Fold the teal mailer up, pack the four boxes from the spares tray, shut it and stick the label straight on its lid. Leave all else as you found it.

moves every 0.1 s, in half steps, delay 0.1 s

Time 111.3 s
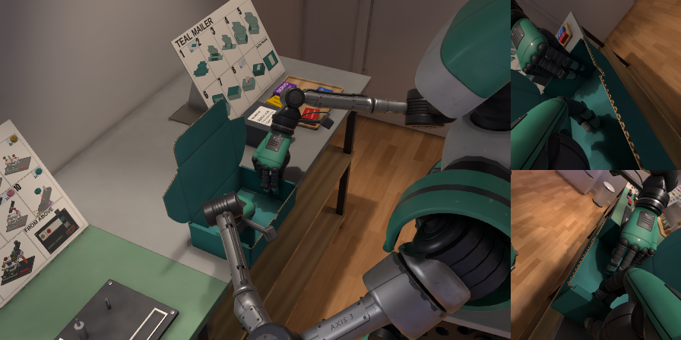C540 R510715486498600498453497412004t515538623i523557624m506557625r490544555l478542551e602677514 L487721453478597513459503409061t512491624i522416625m506415625r490460564l479461558e510675347

R498522501t500511496i500497499m500497498
R498522501500500496500t500510497i500498500
Rt500509497m499498499
Ri499499499
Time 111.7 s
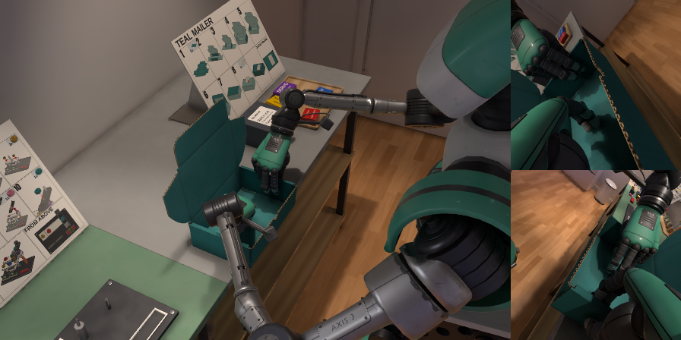C540 R510715486498600500453499412005t515537623i524558625m507558624r490544555l478542550e601677514 L487721453478597513459503409061t512491624i521416625m506415625r490460564l479461558e510675347

Rt500509497
R498518501t500506498i500499500m500499500
R497504499t500502500i500499501
R496488497t500499500i500500501m501500500r500500501
R496466497t500499500i500501500m500501500r500500499
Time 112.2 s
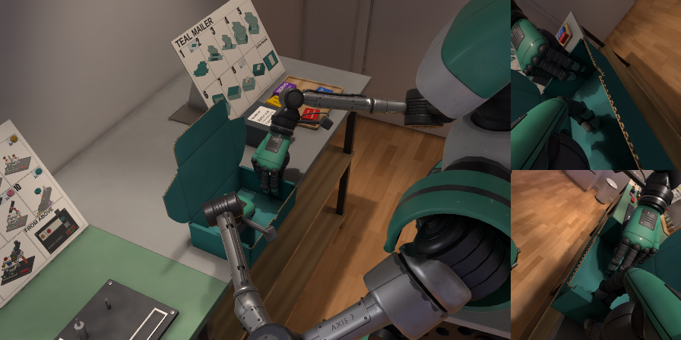C540 R510715486499600500453499412007t515536624i523558625m506558625r490544556l478542551e601677514 L487721453478597513459503409061t512492624i521416625m506415625r490460564l479461558e510675347

R497446499t500499499i500502499m500502499r500500499
R498440501t500499500i500503500m500504500
R497442504499504498500t500495500i500507500m500507500r500499501l500499501
R502444517496520496500t500488500i500512500m500512501r500497503l501497503
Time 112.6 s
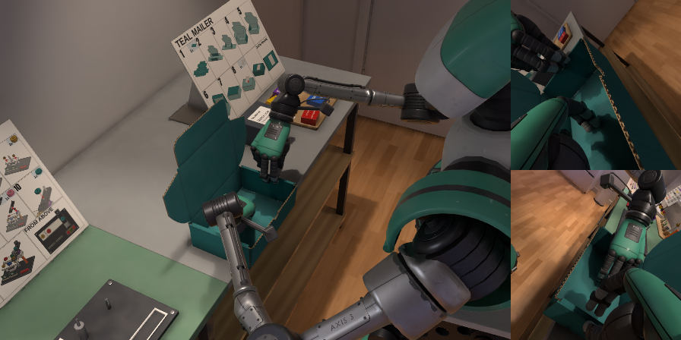C540 R510704485499600499453499412012t515533624i523560625m506561624r490544555l478542551e600675516 L487721453478597513459503409061t512491624i522415625m506415625r490460564l479461558e510675347

R505446531495538494500t500487500i501512500m500512501r500498504l500499504
R509448540494550492500r500498507l500499504
R508448538493552490500i500504501r500499506l500501505
R506450533486548489500l501499504
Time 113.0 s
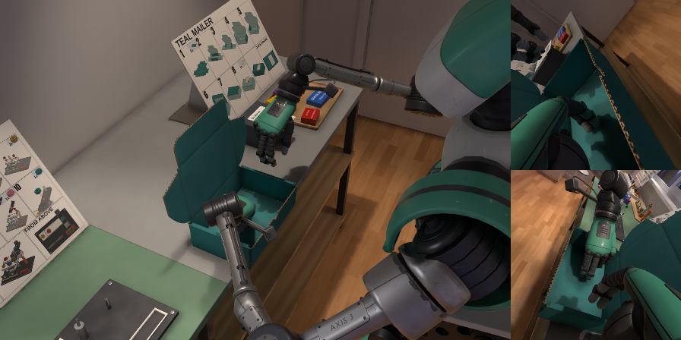C540 R512692491503600495431498428037t515521624i524573625m506573625r490541561l478540555e603671519 L487721453478597513459503409061t512491624i522415625m506415625r490460564l479461558e510675347

R500452527481544489500r500500503l501500504
R496454522475542490500t500499501l500500502
R493456517472542489500r500500502l500500501
R492458515470542489500
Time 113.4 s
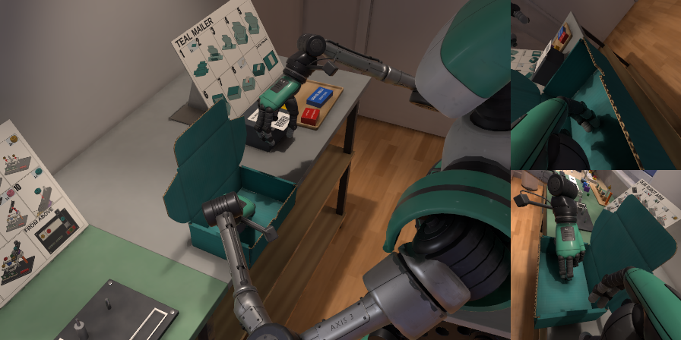C540 R513681496506598479411495454039t514519624i523574626m506574625r490540565l479539559e607668522 L487721453478597513459503409061t512491624i522415625m506415625r490460564l479461558e510675347

R492458515468542489500
R493458517469540491500
R494458514469540491500
R494458514470540489500e515488508
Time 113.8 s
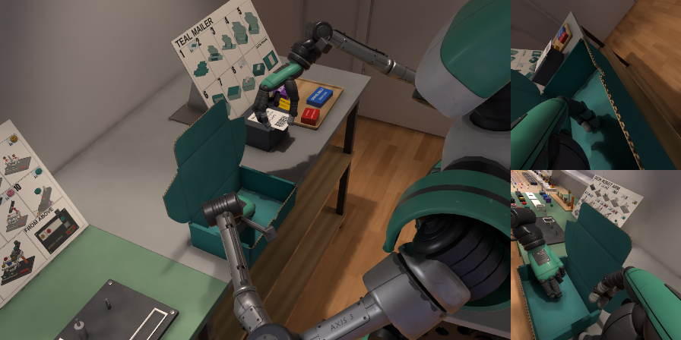C540 R512672498503590456402495483040t514519625i523574626m506574625r490540566l479539559e609667522 L487721453478597513459503409061t512491624i522415625m506415625r490460564l479461558e510675347

R489458514469540491500
R468458516469540496500
R446458516467542501500
R432458516467542506500
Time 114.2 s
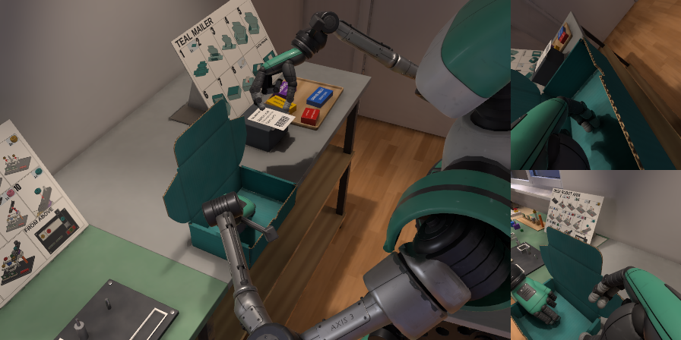C540 R508662500492578438401499512040t514519625i523574626m506574625r490540566l479539559e611666523 L487721453478597513459503409061t512491624i522415625m506415625r490460564l479461558e510675347

R430458517467540506500
R429458516469540505500
R436460515471538505500
R457476508481526503500
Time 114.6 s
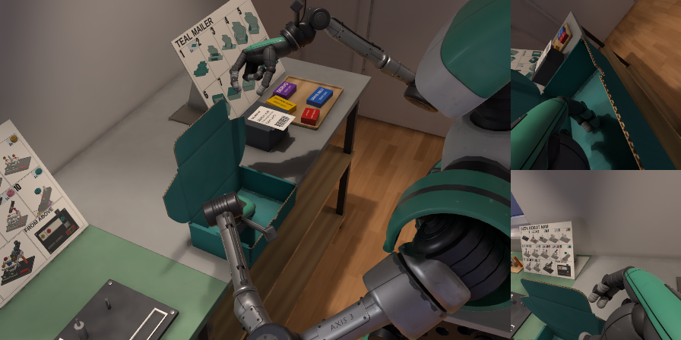C540 R494652502470561427408502540040t514519625i523574626m506574625r490540566l479539559e604667522 L487721453478597513459503409061t512491624i522416625m506415625r490460564l479461558e510675347

R479494504492510502500
hold
R496504502
hold
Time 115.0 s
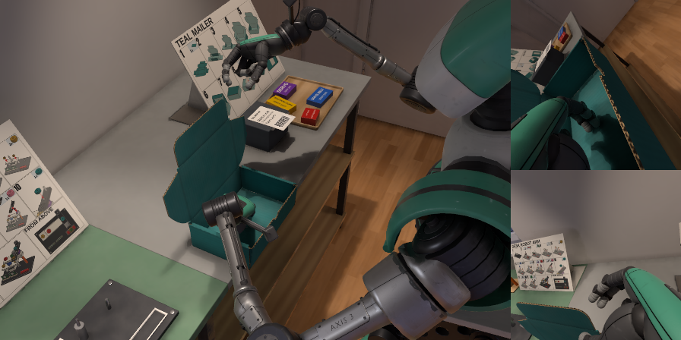C540 R490650503463556426412503546040t514519625i523574626m506574625r490540566l479539559e601668521 L487721453478597513459503409061t512491624i522416625m506415625r490460564l479461558e510675347

hold
R495504503
R495506503
hold
R495504503
hold
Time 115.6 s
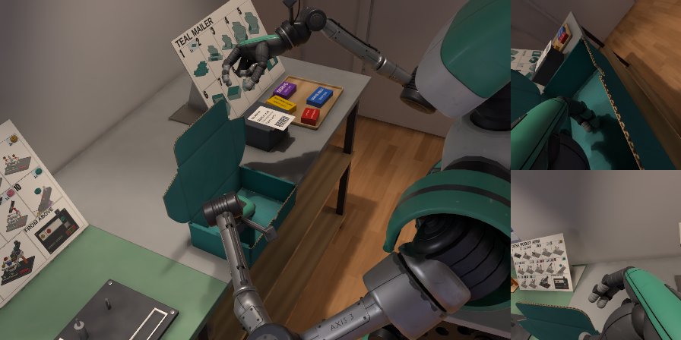C540 R490650503463557426412503547040t514519625i523574626m506574625r490540566l479539559e601668521 L487721453478597513459503409061t512491624i522415625m506415625r490460564l479461558e510675347

hold
R467528479496500493500
R440552456494500488500
R440556448495498489500
R462542456497500495500
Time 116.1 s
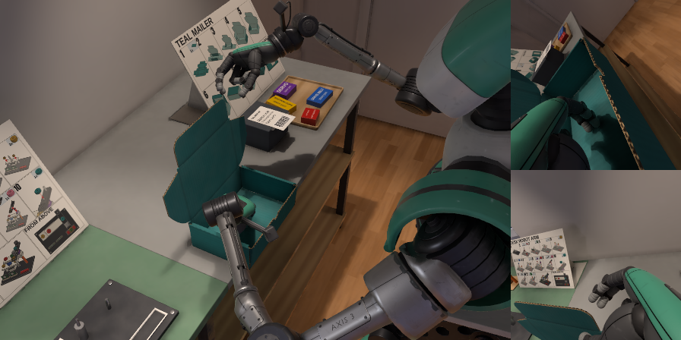C540 R484655499466556425412508546040t514519625i523574626m506574625r490540566l479539559e596669519 L487721453478597513459503409061t512492624i522416625m506415625r490460564l479461558e510675347

R483524475
R494510492
hold
hold
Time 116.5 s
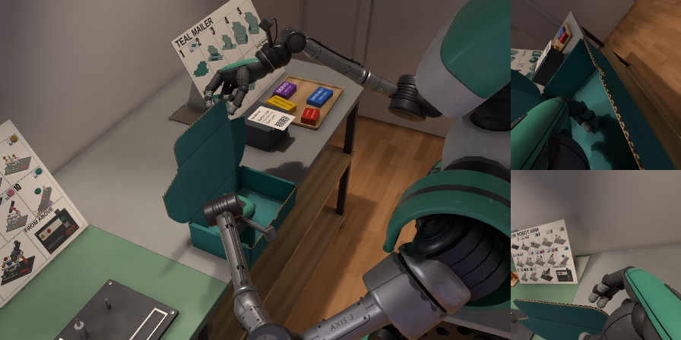C540 R480660493467556424412510546040t514519625i523574626m506574625r490540566l479539559e593671516 L487721453478597513459503409061t512491624i522415625m506415625r490460564l479461558e510675347

Rt501504500i500496500m500497500
Rt501506500i500494500m500495500
Ri500494500
Rt500505500i500494500m500495500
Rt500505500i500494500m500495500
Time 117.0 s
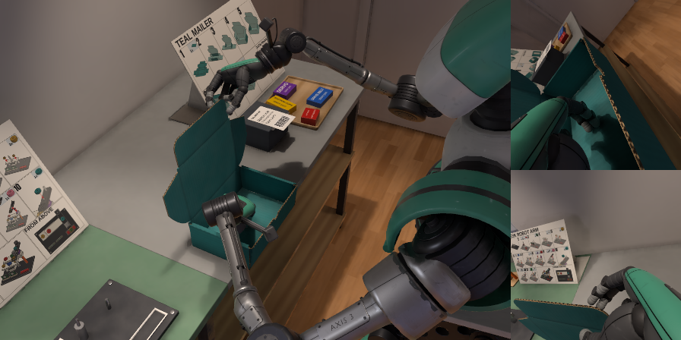C540 R480660492467556424412510546030t515524625i523569626m506570625r490540566l479539559e593671516 L487721453478597513459503409061t512491624i522415625m506415625r490460564l479461558e510675347

Rt500505500i500494500m500495500
Rt500505500i500493500m500495500
Rt500505500i500493500m500495500
Rt500505499i500493499m500495500
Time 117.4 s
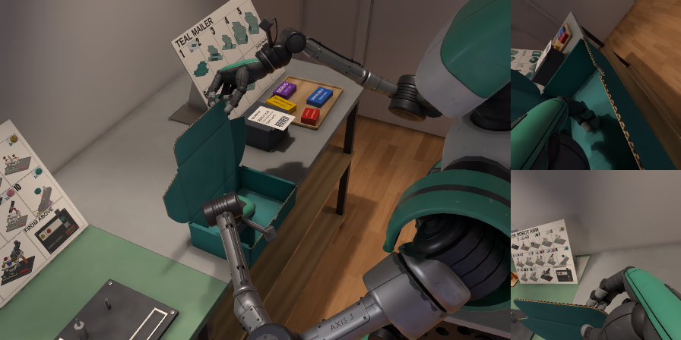C540 R480660493467556424412510546018t515529625i523562626m506564625r490540566l479539559e593671516 L487721453478597513459503409061t512491624i522415625m506415625r490460564l479461558e510675347

Rt500505499i500493499m500495500
Rt500505500i500494500m500495500
Ri500495500m500495500
Rt499503500m500495500
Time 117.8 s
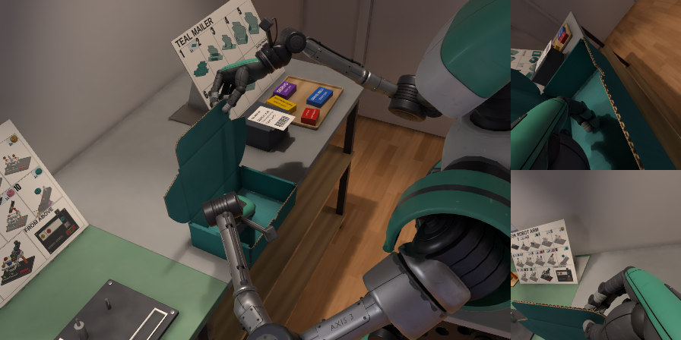C540 R480660493467556424412510546006t516535624i524554626m506558625r490540566l479539559e593671516 L487721453478597513459503409061t512491624i522415625m506415625r490460564l479461558e510675347

Rt499505500m500495500
Rt500502499m500500499
Rt502515494i498491496m499495496r500500499l500500499
R496504502501500502500t504529487i496484493m499489493r500500497l500500497
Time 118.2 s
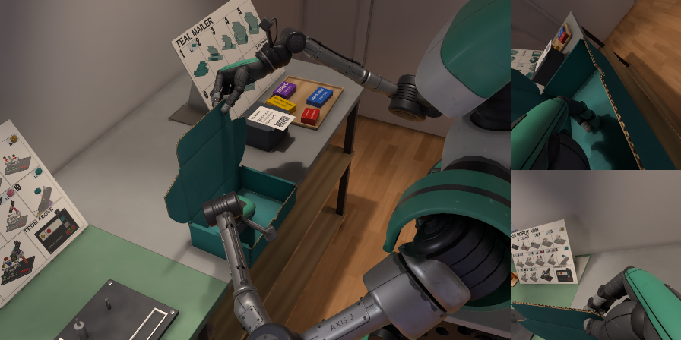C540 R480660493467556424412510546001t515537625i524552626m506553625r490540566l479539559e593671516 L487721453478597513459503409061t512491624i522415625m506415625r490460564l479461558e510675347

R500502500507500514500t505537480i494480490m499484491l501500497
R505502497514500527500m499486492r500500497
R509502495519500533500r500500497l501501498
R509504495519500533500i492480490l501501498
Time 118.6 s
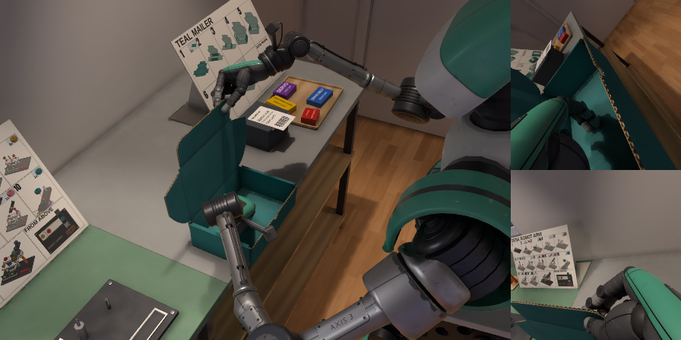C540 R480660492462556427411500546000t516539624i525551625m505551623r491540563l479539556e597673516 L487721453478597513459503409061t512491624i522415625m506415625r490460564l479461558e510675347

R504506496517500534500i493479489r500500497l500500498
R501508497517500534500i493478489m499488493r499500497l500500498
R501510497517500534500
R501512497520500535500i493476488r500501497l500501498
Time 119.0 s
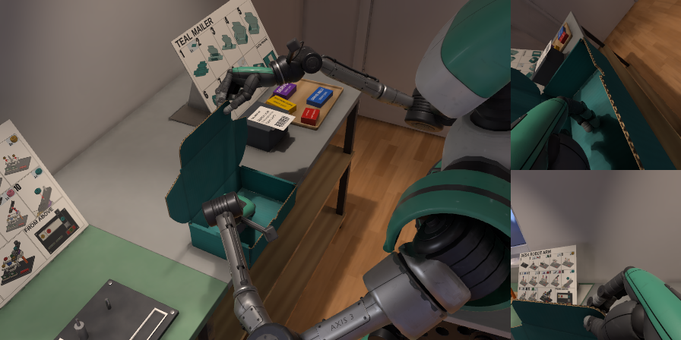C540 R482660492448554434415473545000t517540624i524553626m506550623r491540560l479540554e604678514 L487721453478597513459503409061t512491624i522416625m506415625r490460564l479461558e510675347

R499516498520498535500
R499518498519498533500
R498520496517498534500t501534481i493474486m501490494r499501499l500501499
R500524496517500534500
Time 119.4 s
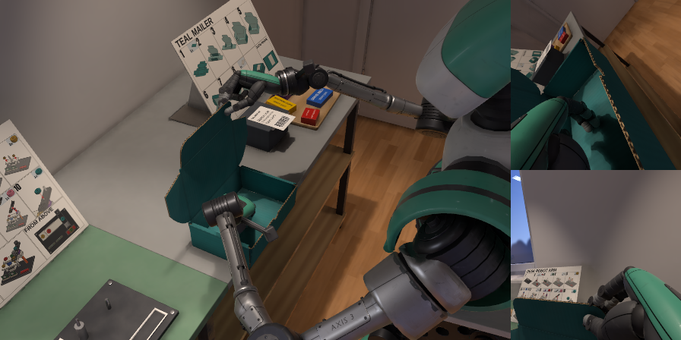C540 R483661491435548441425447539000t519540623i524554627m504549622r491541557l479541552e611682512 L487721453478597513459503409061t512491624i522415625m506415625r490460564l479461558e510675347

R500530496519500533500
R497534495518500531500t499532483i492472486m500491495r500502499
R497538495518500531500
R499540494519500533500
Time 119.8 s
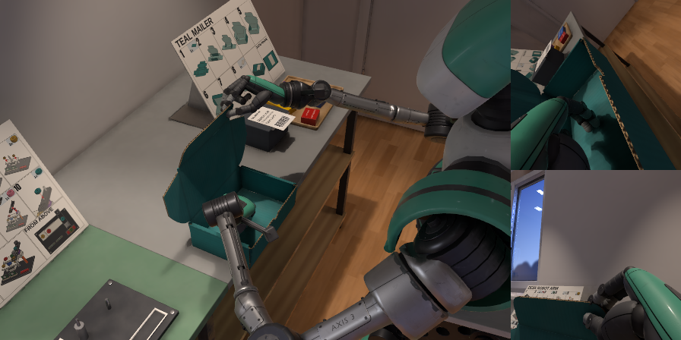C540 R484662491424537446441426531000t519542623i525556627m505550623r490542556l478542551e614686508 L487721453478597513459503409061t512491624i521415625m506415625r490460564l479461558e510675347

R499540494519500533500t497530484i491471485m500488493
R496538496519500533500
R486540503517498534500m500486491e456524426
R471544510517498534500t501532483i492475487m503484491e445506458
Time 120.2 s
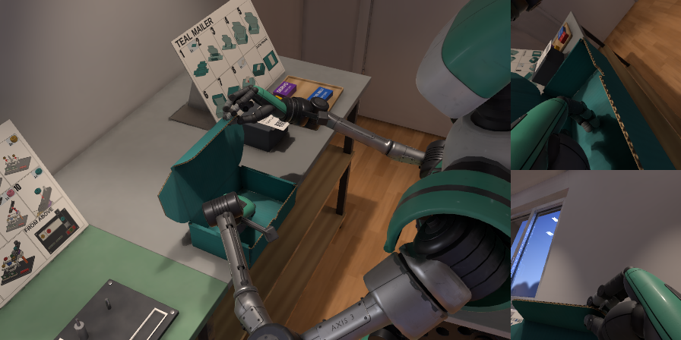C540 R485667490416525451461410521000t516541623i525553626m502552624r490543556l478542551e609700484 L487721453478597513459503409061t512491624i521415625m506415625r490460564l479461558e510675347

R458548519515500530500e437492487
R450550521512500523500t501532482m499486492e434482502
R450554521501500502500
R454556519490500480500
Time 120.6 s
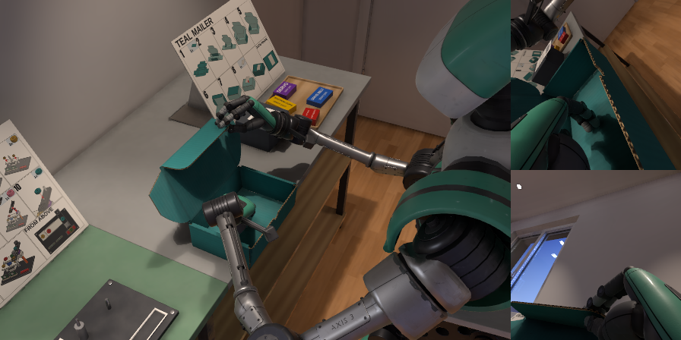C540 R479674494412511453482402511000t516540624i525551626m507553624r490543556l478542551e597699480 L487721453478597513459503409061t512491624i521415625m506415625r490460564l479461558e510675347

R463556516487498471500i493478488m496487493
R472550512490498476500
R485538505495500485500t505533482i494480489m495484491
Ri494480489m496481490
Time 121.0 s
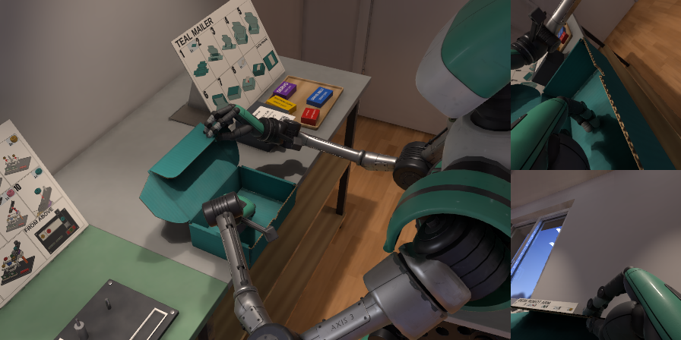C540 R471682497414518452470406517000t512540623i523549625m509556625r490543556l478542551e593697482 L487721453478597513459503409061t512491624i522415625m506415625r490460564l479461558e510675347

hold
Rt508532483m495479489
hold
R500512500t508524489i496485493m498483491
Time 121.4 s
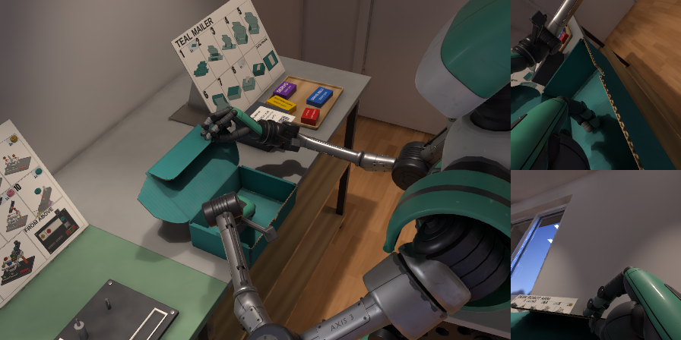C540 R471684497414519452469407518000t509541623i523549625m507557626r490543556l478542551e592697482 L487721453478597513459503409061t512491624i522415625m506415625r490460564l479461558e510675347

R504496498t503509497i498495498m499494497
R513474498t500499500i501500500m500501500
R537448502499498494500i501501500m500502500
R561432505496500493500t499499499i501501499m500503500e578504539
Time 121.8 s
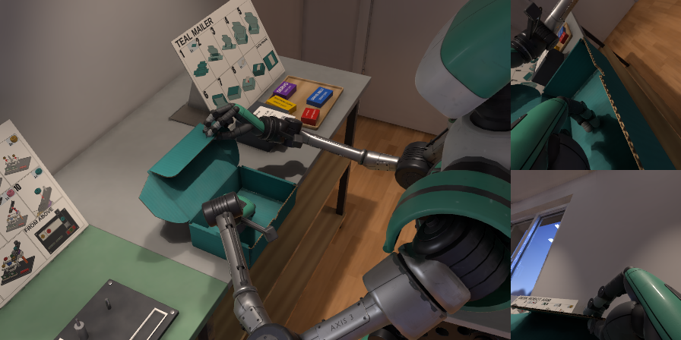C540 R473680496415520452468407518000t510539623i524551626m507557625r490543556l478542551e595697483 L487721453478597513459503409061t512491624i522415625m506415625r490460564l479461558e510675347

R574432510492500484500t499498499i499501499m500503500e599492562
R571442511485498474500t500494500i501508500m500506500r500499501l500499501
R554454513481498467500t503487501i500515500m499510500r500499502l500499504
R536464513480498465500t504483502i500517500m499514500r500498506l500499503
